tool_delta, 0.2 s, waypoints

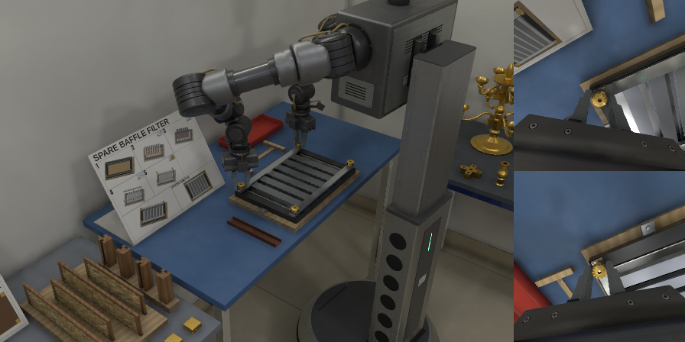R 149 1037 1794, 0 100 0, 66 0 -75, 24. L -63 1036 1523, 0 100 0, 97 0 22, 30. Base. Camera 1949, -1 54 84, 100 1 0

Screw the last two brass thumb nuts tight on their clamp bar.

R501500499500500500476 L501500500500500500500 B500500500
